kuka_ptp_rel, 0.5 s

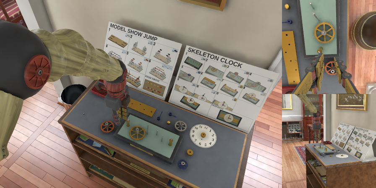R joints -7 20 34 85 -1 40 98, 618 66 127, 1 -1 -100, -100 2 -1, 27. Torso joints 259. Base. Camera 200 -225 895, 58 27 -77, 44 -90 1

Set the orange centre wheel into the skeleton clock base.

PTP_REL {A1 -6.04, A2 3.05, A3 1.26, A4 -1.30, A5 -0.01, A6 -3.01, A7 6.05}
